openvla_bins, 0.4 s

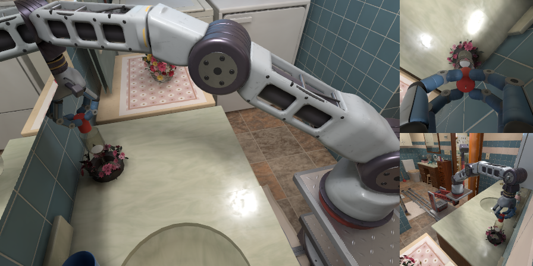R -322 -35 618, 3 72 69, -61 56 -56, 9, tips 19 -13 130, 18 12 131, -18 11 131, -18 -13 131. Base. Camera 612, -3 -72 -69

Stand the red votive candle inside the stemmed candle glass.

130 145 148 128 128 128 0 128 128 128 128 128 128 128 128 129 128 128 128 128 128 128
